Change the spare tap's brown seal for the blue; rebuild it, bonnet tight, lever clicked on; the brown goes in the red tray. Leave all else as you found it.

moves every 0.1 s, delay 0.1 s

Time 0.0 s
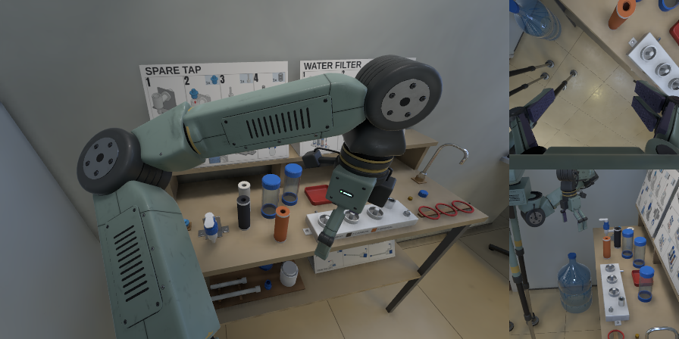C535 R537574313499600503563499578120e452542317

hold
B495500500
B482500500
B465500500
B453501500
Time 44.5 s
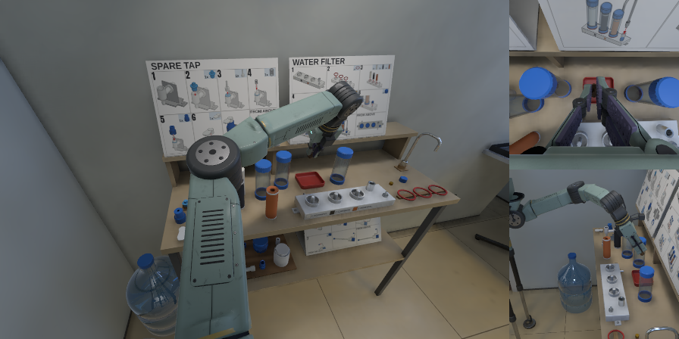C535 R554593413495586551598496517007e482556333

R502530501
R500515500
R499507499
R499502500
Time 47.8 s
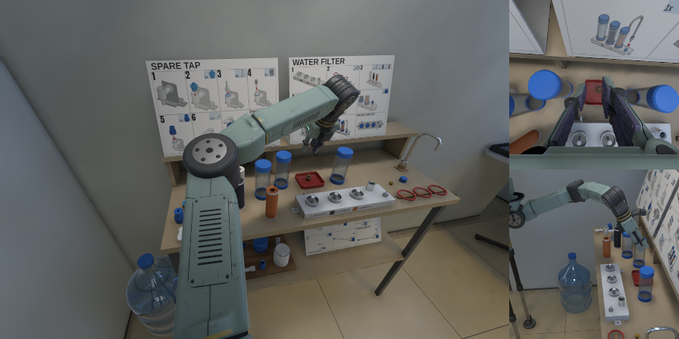C535 R548583413495587549597492523026e479550331

R444492484493490494500
R443498484493488494500
R444502485493487494500
R443504484492487494500e462508484
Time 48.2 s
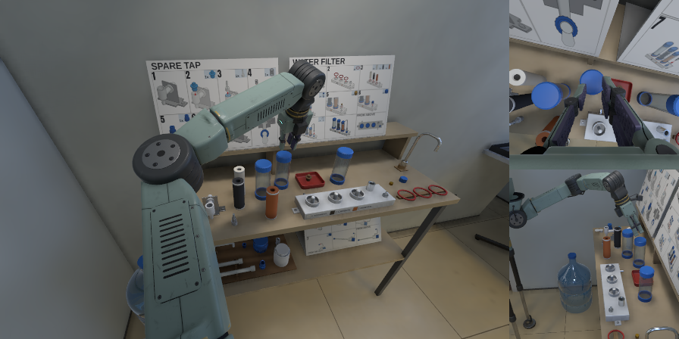C535 R522579406496591540590486540026e457549323

R443505484492487495500e465509484
R444506484491486495500
R444507484491485495500
R444507484491485495500
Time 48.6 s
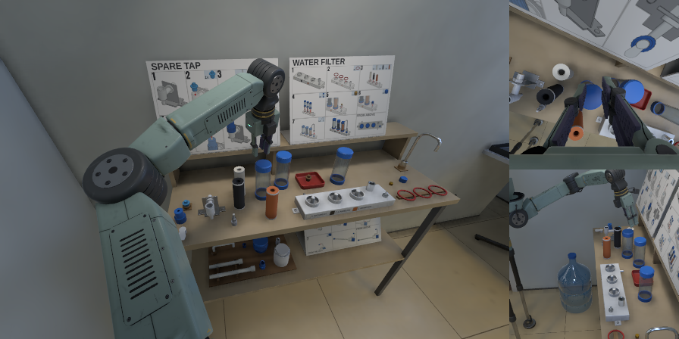C535 R502580400497595531582484556026e447552318

R445507484492486496500
R445507484492486497500
R444509484492486497500
R444511484492487497500
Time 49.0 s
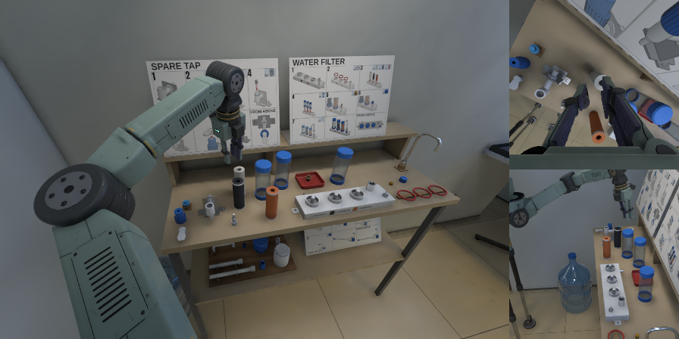C535 R479583394498598519567487573026e435554310

R445514485492487498500e482499478
R446517485492488499500e484498478
R448522485493489499500
R454529487494490499500
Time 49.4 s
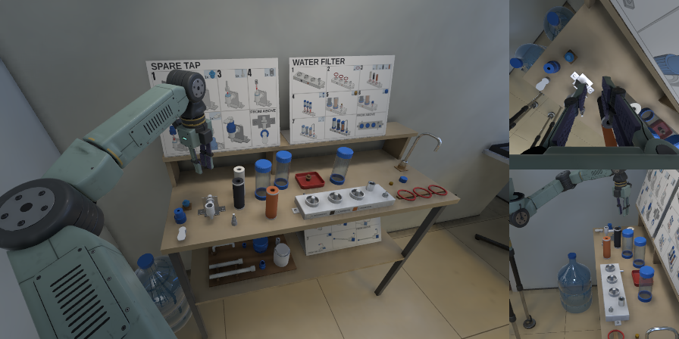C535 R456588387499600508552493585026e427554301

R462537490495491499500
R474541493496493500500
R487535496498496500500
R495528498
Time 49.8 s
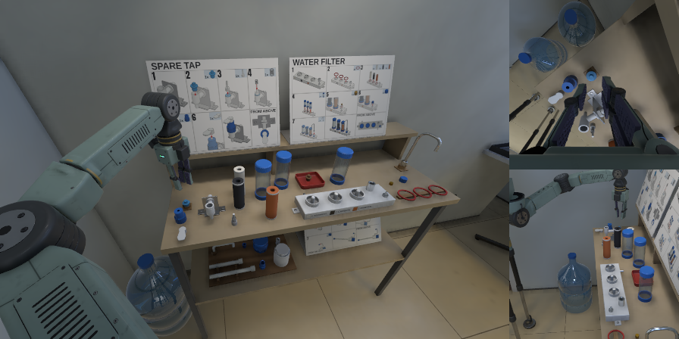C535 R440605383500600500540500592026e421563296

R499515500
R500507500
hold
hold
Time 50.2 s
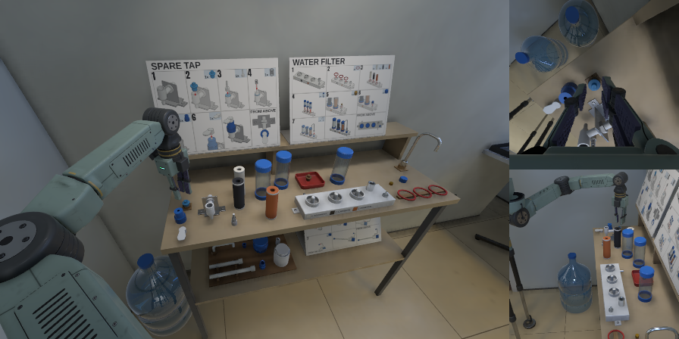C535 R439610383500600500540500592026e420565295

R501500500
hold
hold
hold
R500508501
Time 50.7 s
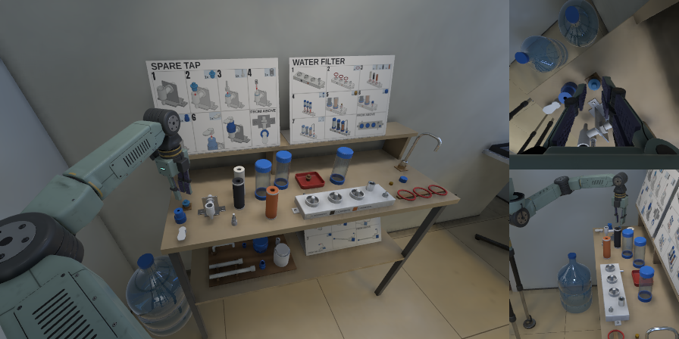C535 R439610382500600500540500592026e420565295

R500516501
R501519500
R500514500
R500508500500499501500
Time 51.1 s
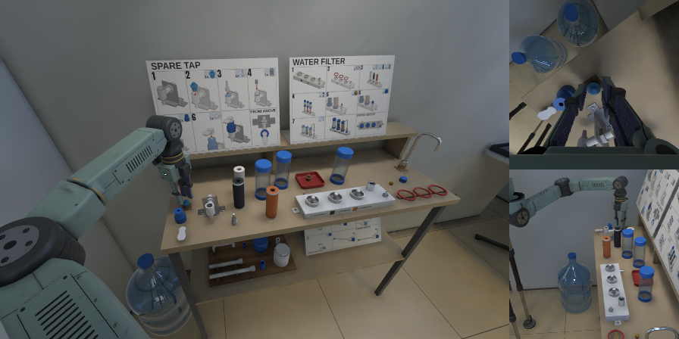C535 R440616383500600500540500592026e420567295

hold
R500500500500500500500
R500499500500500500474
hold
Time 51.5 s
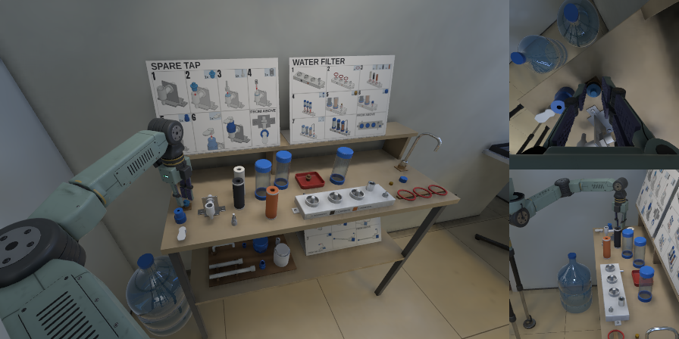C535 R439617383500600500539500592026e419568295

hold
hold
hold
hold
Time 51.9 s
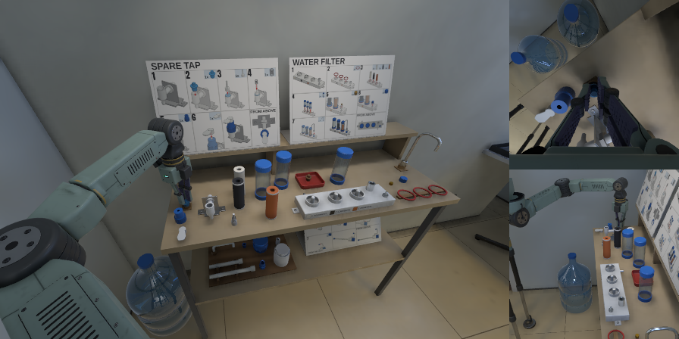C535 R439617383500600500539500592011e419568295

hold
hold
hold
hold
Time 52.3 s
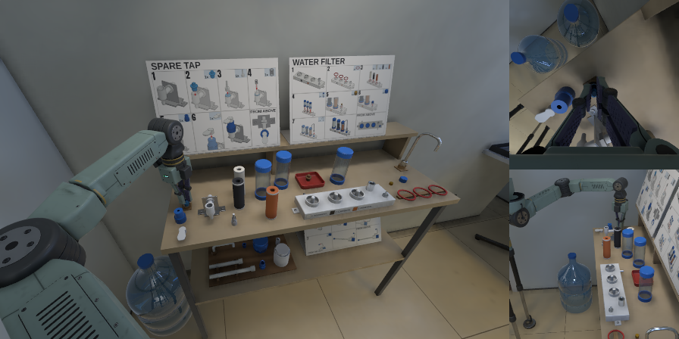C535 R439617383500600500539500592007e419568295

R500490500
R501479499
R507467495
R514464490
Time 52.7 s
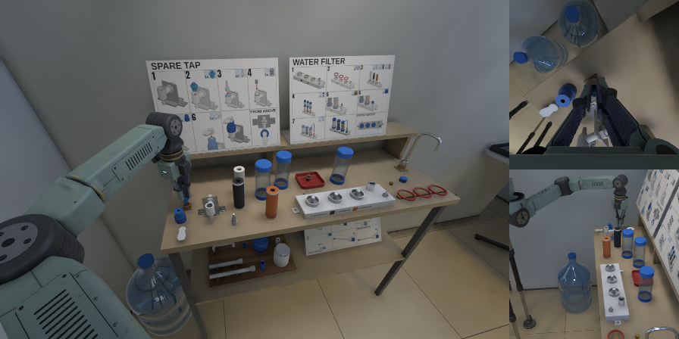C535 R440610382500600500539500592007e420564295

R525464484e502476493
R533470479e502472489
R539476475
R540482473
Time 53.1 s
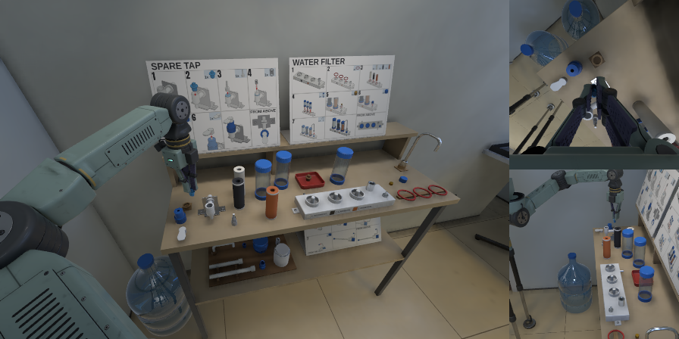C535 R453597374499600501539500592007e421554291

R534491477
R525499483
R515508491
R507513497
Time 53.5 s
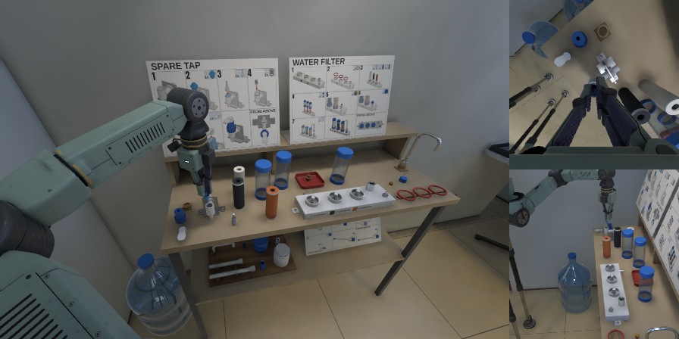C535 R464595366499600500539500592007e420552289

R502511499
R500505500
R500501500
hold
hold
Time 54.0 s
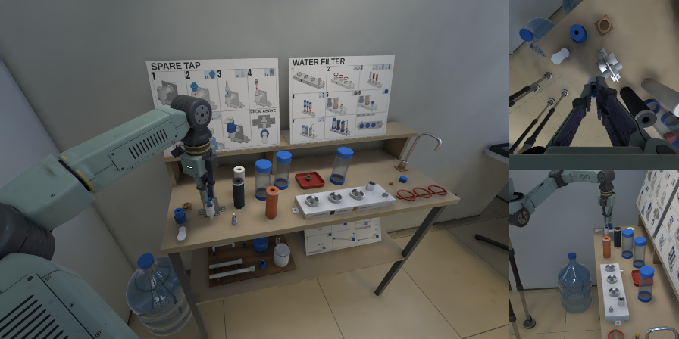C535 R464598366500600500539500592007e420553289

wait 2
R500501499
R500503499
R500508499
R500511500
R500512500
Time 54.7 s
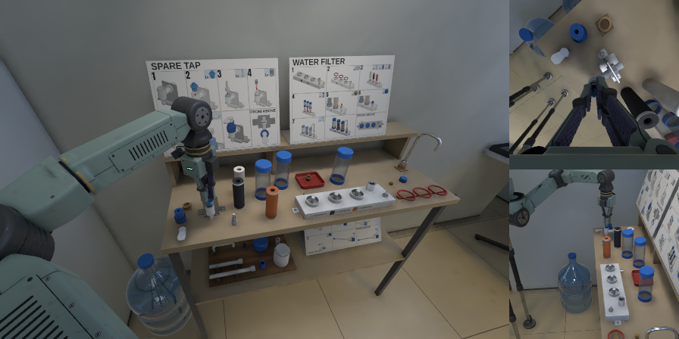C535 R464600366499600500539500592007e419554289

R500511500
R500508500
hold
hold
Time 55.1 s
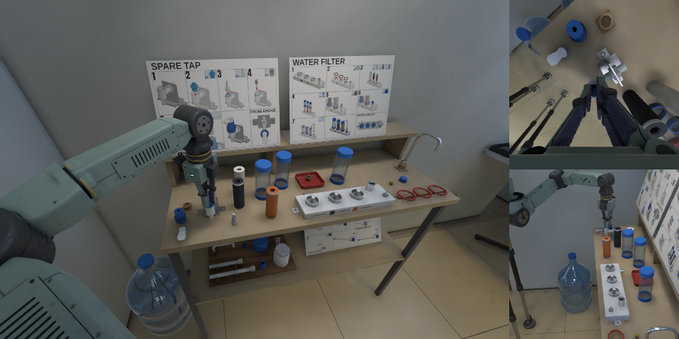C535 R464604366500600500539500592007e419555289

hold
R500500500500500500519
hold
hold
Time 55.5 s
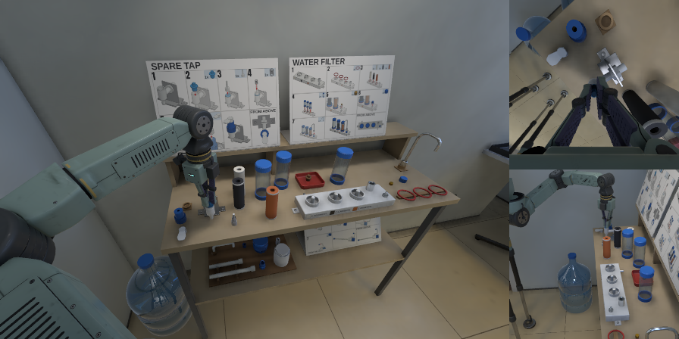C535 R464604366500600500539500592011e419555289

hold
hold
hold
R500498500500501500500
R501490500502505500500
